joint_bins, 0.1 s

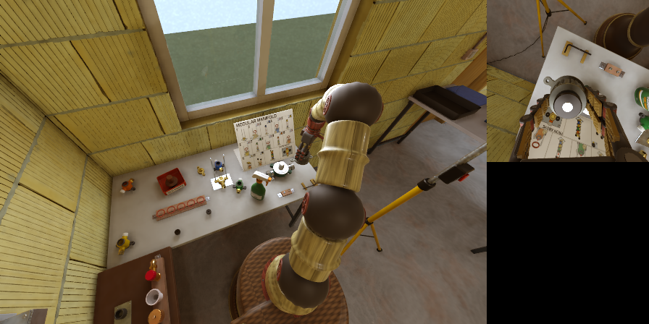R joints 39 28 22 84 0 46 -64, 528 -402 172, 0 -1 -100, -43 90 -1, 74. Torso joints 261. Base. Camera 49 157 946, 57 -23 -79, -38 -93 0

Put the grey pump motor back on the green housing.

124 126 129 131 128 126 146 125 128 128 128 128
